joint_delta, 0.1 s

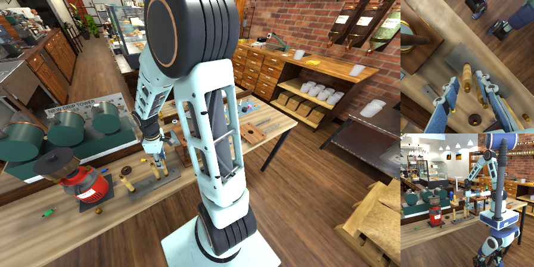R joints 7 18 18 125 -8 39 -42, 408 61 158, 0 1 -100, -85 52 0, 40. Torso joints 384. Base. Head -32 45. Camera -10 92 723, 60 -37 -71, -52 -85 0

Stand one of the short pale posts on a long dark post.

R497505498504496490504500 B500500500
